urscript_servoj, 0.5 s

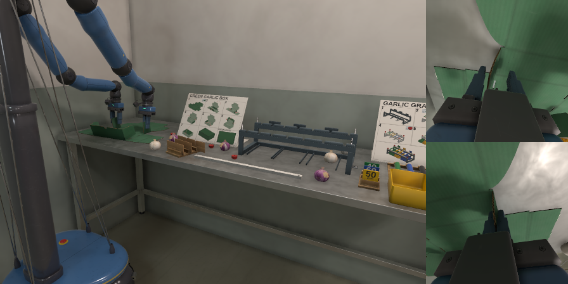R joints -15 39 31 2 -79 12, 569 -75 44, -16 -1 -99, 5 -100 0, 6. L joints -6 25 58 0 -87 9, 557 164 51, -7 0 -100, 4 -100 0, 45. Torso joints 821. Base. Camera -747 -1230 435, 85 45 -27, 47 -88 1
servoj([-0.2665, 0.6813, 0.5458, 0.0319, -1.3867, 0.2117]) # right
rq_move(238) # right
servoj([-0.1044, 0.4307, 1.0131, 0.0067, -1.5162, 0.1488]) # left
rq_move(132) # left
set_torso([0.821])
set_base([0.000, 0.000, 0.0000])

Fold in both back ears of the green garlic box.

servoj([-0.2980, 0.3572, 1.1201, -0.0245, -1.3795, 0.2567]) # right
rq_move(255) # right
servoj([-0.1077, 0.3924, 1.0864, 0.0072, -1.5514, 0.1524]) # left
